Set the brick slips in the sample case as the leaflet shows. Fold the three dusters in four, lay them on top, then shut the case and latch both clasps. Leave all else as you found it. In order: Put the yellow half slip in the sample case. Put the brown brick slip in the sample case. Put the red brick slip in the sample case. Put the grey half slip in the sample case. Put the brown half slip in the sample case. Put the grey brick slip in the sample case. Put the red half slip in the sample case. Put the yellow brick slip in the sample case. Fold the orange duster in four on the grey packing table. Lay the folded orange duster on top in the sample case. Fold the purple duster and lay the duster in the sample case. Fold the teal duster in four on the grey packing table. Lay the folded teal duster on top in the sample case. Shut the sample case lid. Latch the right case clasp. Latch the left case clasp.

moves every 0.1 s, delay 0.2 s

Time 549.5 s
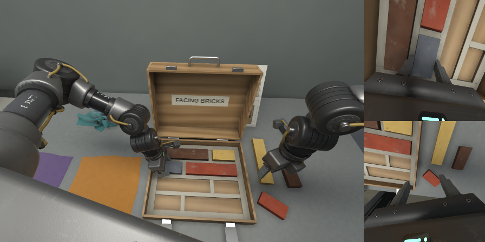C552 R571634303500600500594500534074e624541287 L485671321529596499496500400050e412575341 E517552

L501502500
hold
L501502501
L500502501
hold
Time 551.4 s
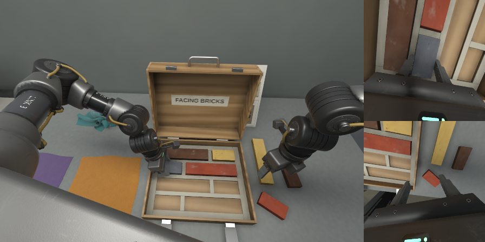C552 R571634303500600500594500534074e624541287 L484671321530596499497500400050e411575340 E517552

L497503501
L498502502
L499502502
L500503503
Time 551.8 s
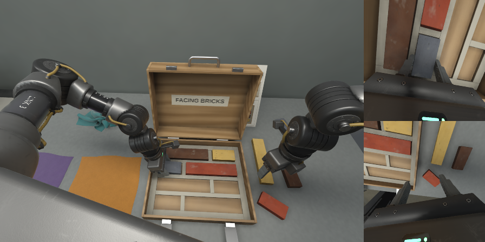C552 R571634303500600500594500534074e624541287 L484671321529596499496500400050e411575340 E517552

L502503503
L503502503
L503502502
L503502501
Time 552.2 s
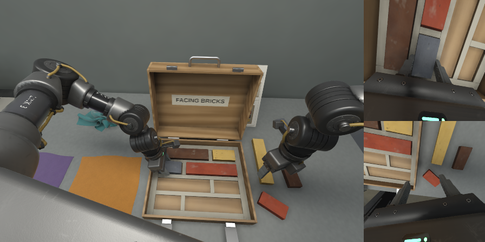C552 R571634303500600500594500534074e624541287 L485671322529596499496500400050e412575341 E517552

L503502500
L503502499
L502502498
L499502500
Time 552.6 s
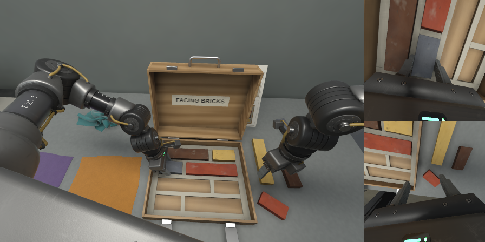C552 R571634303500600500594500534074e624541287 L486671321530595499496500400050e413575340 E517552

hold
L499503500
hold
L499504500
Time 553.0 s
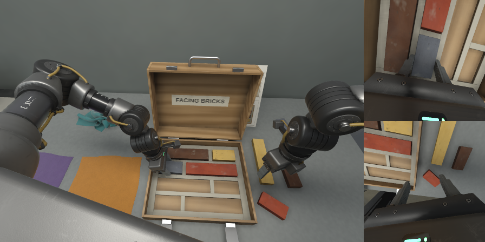C552 R571634303500600500594500534074e624541287 L485672321530595499496500400050e412576340 E517552

L499503500500500500500
hold
L500502500500500499500
hold
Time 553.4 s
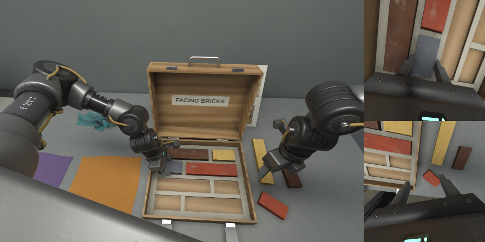C552 R571634303500600500594500534074e624541287 L485672321531595499496500400050e411576340 E517552

L500503500
hold
hold
L500502500
L501502500
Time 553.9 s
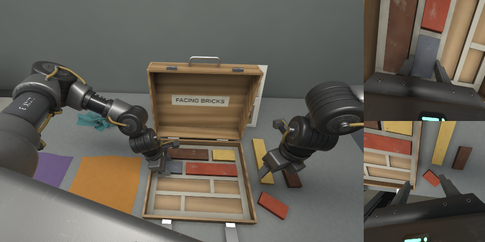C552 R571634303500600500594500534074e624541287 L485672321532595499496500400050e410576339 E517552

L501502499
L500502499499500499500
hold
hold
L499502499
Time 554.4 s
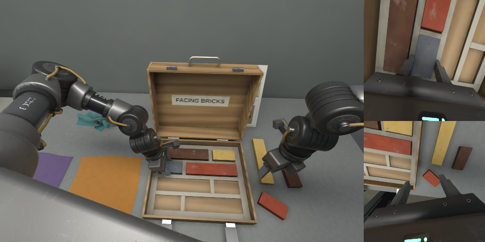C552 R571634303500600500594500534074e624541287 L485672321532595499496500400050e410576339 E517552

hold
L499503500
L499503501
L500502501
hold
L501502502
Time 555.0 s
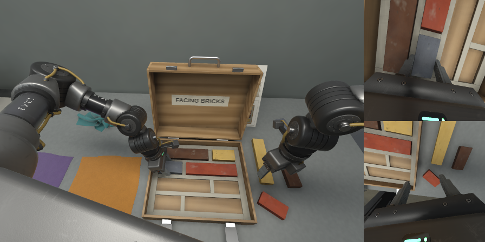C552 R571634303500600500594500534074e624541287 L485672321533594499496500400050e410576339 E517552

L502503501
L502502501
L502502501500500500500
L503502500
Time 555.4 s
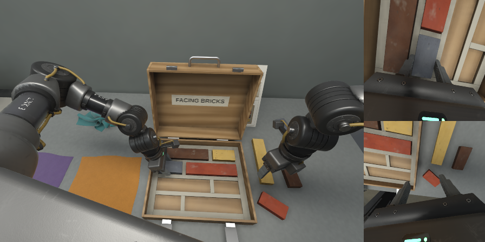C552 R571634303500600500594500534074e624541287 L485672322532595498496500400050e410576339 E517552

L503502499
hold
L503502498
L503501497
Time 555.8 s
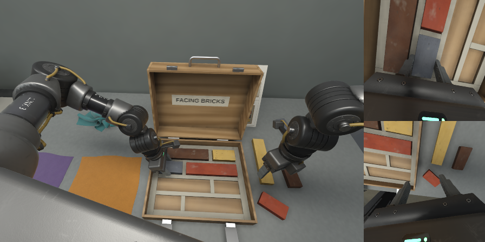C552 R571634303500600500594500534074e624541287 L486672321532595499496500400050e411576339 E517552

L502501497
L502502497
L501502496
hold
L500502498
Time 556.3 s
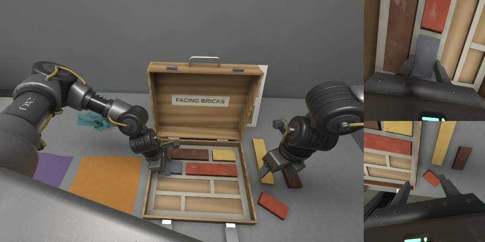C552 R571634302500600500594500534074e624541287 L486672321532595499496500400050e411576339 E517552

hold
L499502500
L499502502
L499502503
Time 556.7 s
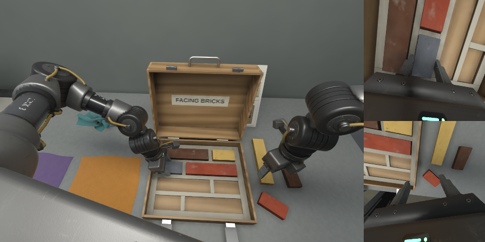C552 R571634303500600500594500534074e624541287 L485672321532595499496500400050e410577339 E517552

hold
L499502504
L500502505
hold
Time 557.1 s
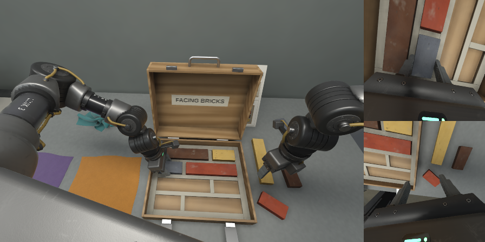C552 R571634303500600500594500534074e624541287 L485672321533595498496500400050e410577339 E517552

L502503504
L502502504
L503502504
L504502503
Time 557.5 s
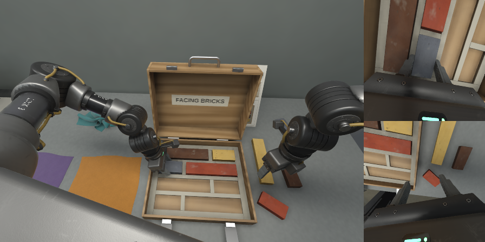C552 R571634303500600500594500534074e624541288 L485672322532595498496499400050e410577339 E517552

L505502503
L505501503
L504501502
L503501501
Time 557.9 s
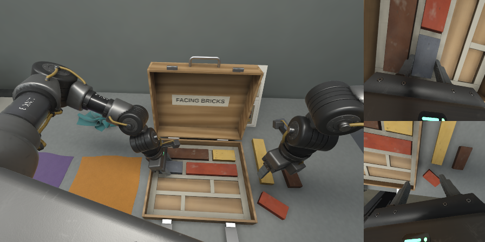C552 R571634303500600500594500534074e625541287 L486672322532595498496500400050e411576340 E517552

L502501500500499499500
L501501499
L500502499
L499502499500500499500
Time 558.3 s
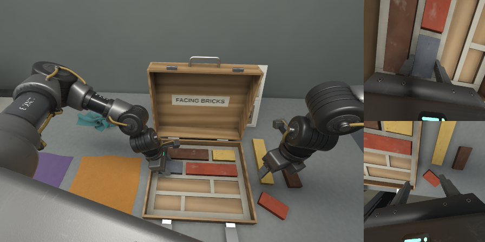C552 R571634303500600500594500534074e624541287 L486672321532595498496500400050e411576339 E517552

L499502499500502500500
L498502499500503500500
L499502499500503500500
L499502499
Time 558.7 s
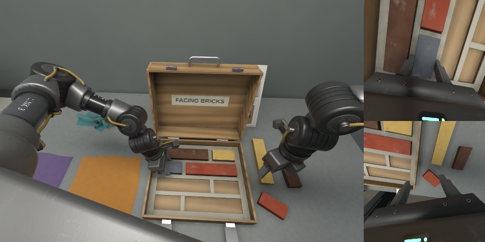C552 R571634303500600500594500534074e624541287 L485672321532595498495500400050e410577339 E517552

L498502499
hold
L497502499
L496502500
hold
L496503501
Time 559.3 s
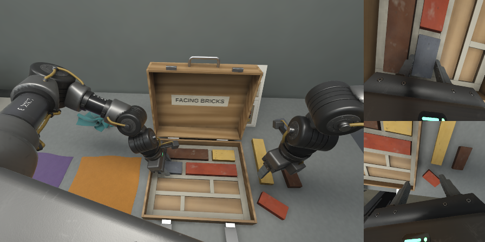C552 R571634303500600500594500534074e624541287 L485672321533594498494500400050e409577339 E517552

L495503502
L496503502
hold
L495502502
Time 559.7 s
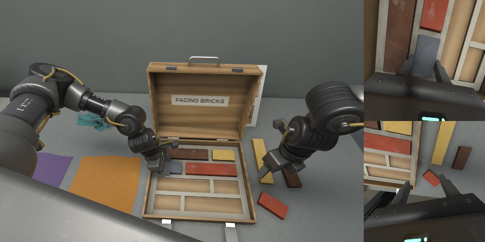C552 R571634303500600500594500534074e624541287 L485672321533594498494500400050e408577339 E517552

L495503503
L496503504
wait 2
L496503503500499501500
L497503502500496501500
